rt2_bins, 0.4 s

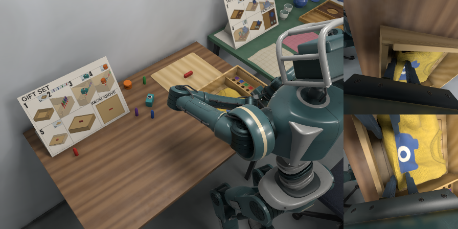R 343 -90 48, 30 27 -91, 90 23 37, 26. L 310 18 50, 38 -12 -92, 91 22 35, 26. Base. Camera -373 701 1172, 58 -29 -76, -44 -90 1

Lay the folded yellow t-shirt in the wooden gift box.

0 125 125 141 128 128 128 195 124 130 141 128 128 128 194 128 128 128
